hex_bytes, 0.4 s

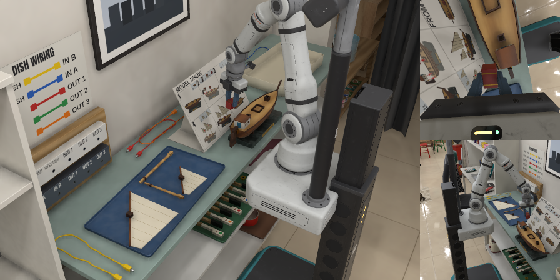R 90 1020 1687, -5 100 8, 67 9 -73, 29. Base. Camera 1224, 0 58 81, 100 0 0

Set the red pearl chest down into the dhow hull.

CB383B82E7E081865CD6C800800800
